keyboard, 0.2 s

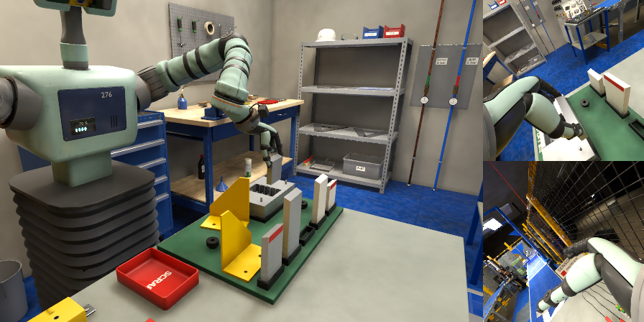R -287 -122 461, 100 7 2, 2 2 -100, 81, tips 13 -10 103, 18 89 104, 3 90 105. L 87 229 728, 29 94 -20, -56 0 -83, 34, tips 12 -7 104, 11 -71 105, 5 -37 53. Base. Camera 401, 0 30 95, 100 0 0

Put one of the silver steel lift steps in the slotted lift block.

L> a23 f8 w42 x16
